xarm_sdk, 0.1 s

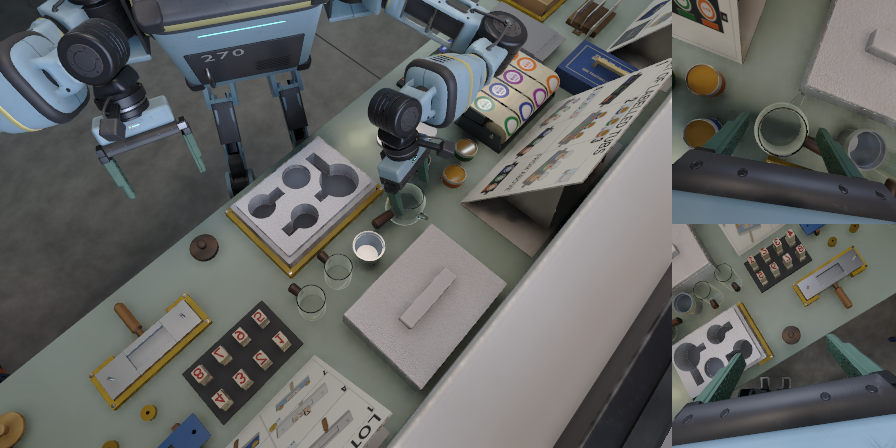R 446 -187 237, 41 7 -91, 18 -98 0, 110. L 509 261 83, 29 22 -93, 61 -79 1, 90. Base. Camera 878 -17 818, -42 13 -90, 27 96 1
right.set_servo_cartesian([446.0, -187.1, 237.4, 179.7, -24.4, 10.5])
right.set_gripper_position(850)
left.set_servo_cartesian([508.8, 260.9, 82.8, 179.6, -21.1, 38.0])
left.set_gripper_position(695)
base.move(0.0, 0.0, 0.0)

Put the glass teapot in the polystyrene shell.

right.set_servo_cartesian([446.1, -187.0, 237.6, 179.7, -24.4, 10.5])
left.set_servo_cartesian([508.8, 260.9, 76.8, 179.6, -21.1, 38.0])
base.move(0.1, 0.0, 0.0)
